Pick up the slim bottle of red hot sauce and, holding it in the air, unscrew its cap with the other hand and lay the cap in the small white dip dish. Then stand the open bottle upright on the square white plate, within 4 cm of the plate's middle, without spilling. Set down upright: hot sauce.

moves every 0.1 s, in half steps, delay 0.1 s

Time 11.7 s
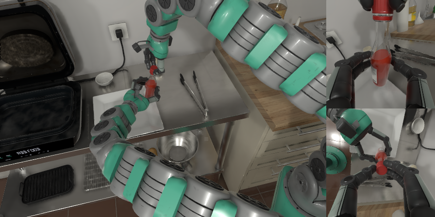C550 R484631406478596516443474578016t500483645i512514646m488518647e539565345 L478655410542519589584529454038t500528645i512473646m488473646e478614300

R504498499522398483500
R504498499522398483500
R503498501524398482500
R503500501524398482500
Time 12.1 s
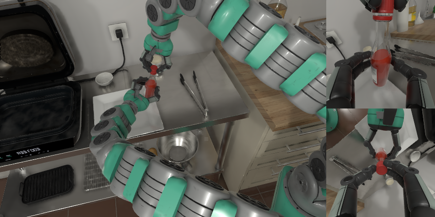C550 R485631406478596516404476515016t500483645i512514646m488518647e539564345 L478655410542519589584529454038t500528645i512473646m488473646e478614300

R503500503522398483500e501502502
R503498503522398483500e501502504
R502498506524398482500e501502504
R501498504524398482500i500481491e501500504
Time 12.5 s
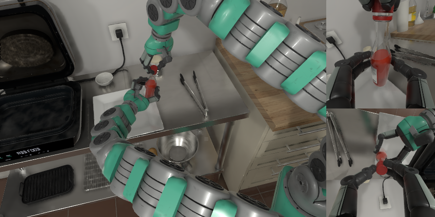C550 R485631407478596516418491443016t500483645i512514646m488518647e539564346 L478655410542519589584529454038t500528645i512473646m488473646e478614300

R501498502522398483500
R499498503522398483500
R499498503522400484500
R499498503521414487500
